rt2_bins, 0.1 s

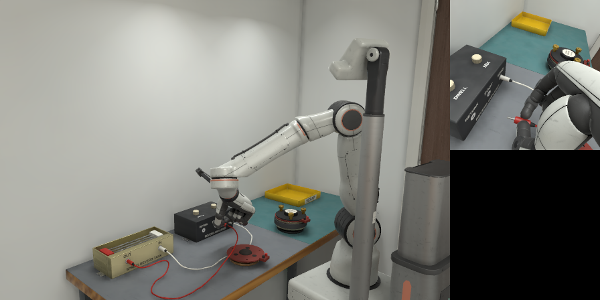R 445 243 938, 39 7 -92, 16 -99 0, 0, tips 24 51 155, 27 77 157, 10 64 89, -14 61 80, -31 59 72. Camera -605 1065 1489, 77 -60 -20, -62 -79 1

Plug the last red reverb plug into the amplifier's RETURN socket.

0 128 128 127 128 128 128 254 128 128 128 128 128 128 128 128 128 128 128 128 128 128 128
